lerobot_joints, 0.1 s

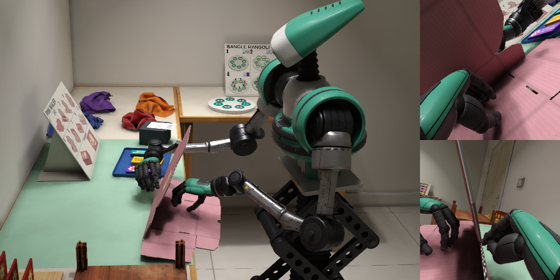R joints 23 25 -10 75 111 -76 -64, 490 -124 867, -10 78 -62, 46 59 66, 0, tips 14 52 117, 23 47 124, 3 48 125, -12 48 122, -28 50 110. L joints 10 25 -55 119 -27 -47 49, 404 -59 829, 45 -23 -86, -77 39 -50, 27, tips 16 -23 124, 21 -62 125, 4 -67 125, -12 -67 122, -28 -71 109. Torso joints 268. Base. Camera 627 1631 1688, -17 -92 -35, -99 17 3
{"right_j1.pos": 23.3, "right_j2.pos": 24.8, "right_j3.pos": -9.7, "right_j4.pos": 74.6, "right_j5.pos": 110.9, "right_j6.pos": -76.3, "right_j7.pos": -64.2, "right_grip.pos": 0, "right_thumb_x.pos": 14.1, "right_thumb_y.pos": 52.4, "right_thumb_z.pos": 116.8, "right_index_x.pos": 23.1, "right_index_y.pos": 47.4, "right_index_z.pos": 124.4, "right_middle_x.pos": 3.4, "right_middle_y.pos": 47.9, "right_middle_z.pos": 125.1, "right_ring_x.pos": -12.5, "right_ring_y.pos": 47.8, "right_ring_z.pos": 122.0, "right_little_x.pos": -28.3, "right_little_y.pos": 50.2, "right_little_z.pos": 109.7, "left_j1.pos": 9.7, "left_j2.pos": 24.7, "left_j3.pos": -55.4, "left_j4.pos": 119.3, "left_j5.pos": -27.0, "left_j6.pos": -46.6, "left_j7.pos": 48.7, "left_grip.pos": 28, "left_thumb_x.pos": 16.0, "left_thumb_y.pos": -23.1, "left_thumb_z.pos": 123.7, "left_index_x.pos": 21.3, "left_index_y.pos": -62.1, "left_index_z.pos": 125.5, "left_middle_x.pos": 4.3, "left_middle_y.pos": -67.3, "left_middle_z.pos": 125.4, "left_ring_x.pos": -12.4, "left_ring_y.pos": -67.0, "left_ring_z.pos": 121.7, "left_little_x.pos": -27.8, "left_little_y.pos": -71.1, "left_little_z.pos": 109.5, "t1.pos": 267.9, "forward.pos": 0.0, "left.pos": 0.0, "turn_left.pos": 0.0}

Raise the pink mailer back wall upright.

{"right_j1.pos": 20.9, "right_j2.pos": 25.7, "right_j3.pos": -9.5, "right_j4.pos": 78.4, "right_j5.pos": 109.4, "right_j6.pos": -74.6, "right_j7.pos": -64.2, "right_grip.pos": 0, "right_thumb_x.pos": 11.1, "right_thumb_y.pos": 40.4, "right_thumb_z.pos": 119.8, "right_index_x.pos": 25.1, "right_index_y.pos": 48.4, "right_index_z.pos": 125.4, "right_middle_x.pos": 3.5, "right_middle_y.pos": 48.4, "right_middle_z.pos": 125.6, "right_ring_x.pos": -12.4, "right_ring_y.pos": 46.6, "right_ring_z.pos": 121.8, "right_little_x.pos": -27.9, "right_little_y.pos": 49.0, "right_little_z.pos": 109.5, "left_j1.pos": 1.4, "left_j2.pos": 24.5, "left_j3.pos": -52.3, "left_j4.pos": 116.4, "left_j5.pos": -48.1, "left_j6.pos": -33.2, "left_j7.pos": 61.6, "left_grip.pos": 22, "left_thumb_x.pos": 15.0, "left_thumb_y.pos": -25.1, "left_thumb_z.pos": 124.7, "left_index_x.pos": 21.3, "left_index_y.pos": -57.1, "left_index_z.pos": 125.5, "left_middle_x.pos": 4.3, "left_middle_y.pos": -62.3, "left_middle_z.pos": 125.4, "left_ring_x.pos": -12.4, "left_ring_y.pos": -62.0, "left_ring_z.pos": 121.7, "left_little_x.pos": -27.8, "left_little_y.pos": -66.1, "left_little_z.pos": 109.5, "t1.pos": 267.7, "forward.pos": 0.2, "left.pos": 0.3, "turn_left.pos": 0.0}
